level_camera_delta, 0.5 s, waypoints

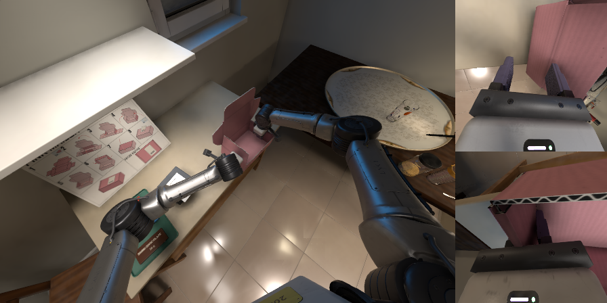R 185 688 482, 9 99 10, -66 13 -74, 20. L 17 605 272, 7 88 48, 62 -42 67, 59. Base. Head -22 61. Camera 1490, 0 88 48, 100 0 0

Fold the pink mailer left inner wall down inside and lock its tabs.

R501509497501498499494 L523514543457502497501 B500500500
